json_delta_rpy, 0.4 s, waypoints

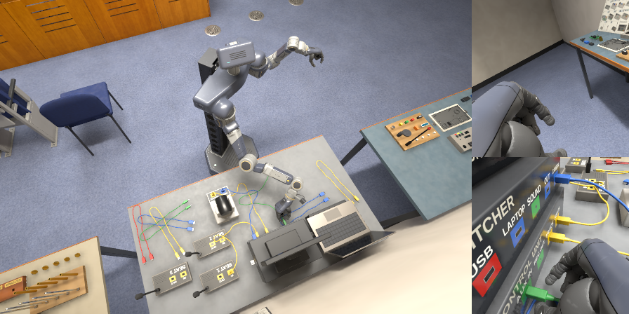R 632 -505 53, 45 -39 -80, -66 -75 0, 13, tips 15 27 124, 15 67 125, 6 43 74, -10 41 65, -21 40 59. L 411 468 316, 47 3 -88, -61 -72 -34, 19, tips 15 -23 124, 15 -71 126, 6 -44 74, -10 -40 66, -21 -39 60. Base. Camera 504 -872 1477, -20 38 -90, 89 46 0

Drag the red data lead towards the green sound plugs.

{"right": {"position": {"x": -37.8, "y": 32.8, "z": 63.4}, "rotation": {"roll": 0.0, "pitch": 0.1, "yaw": 0.0}, "thumb": {"thumb_x": 0.1, "thumb_y": -0.3, "thumb_z": 0.0}, "index": {"index_x": -0.2, "index_y": 0.3, "index_z": -0.1}, "middle": {"middle_x": 0.0, "middle_y": 0.3, "middle_z": 0.0}, "ring": {"ring_x": 0.0, "ring_y": -1.0, "ring_z": 1.0}, "little": {"little_x": -0.1, "little_y": -1.0, "little_z": 0.9}}, "left": {"position": {"x": 0.0, "y": -0.1, "z": 0.0}, "grip": 0.19, "thumb": {"thumb_x": 0.8, "thumb_y": -0.6, "thumb_z": 0.0}, "index": {"index_x": -0.5, "index_y": 0.7, "index_z": -0.1}, "middle": {"middle_x": -0.1, "middle_y": -0.2, "middle_z": 0.1}, "ring": {"ring_x": -0.1, "ring_y": -0.7, "ring_z": 0.1}, "little": {"little_x": -0.3, "little_y": -0.2, "little_z": -0.8}}, "base": {"forward": 0.2, "left": -0.1, "turn_left": 0.0}}
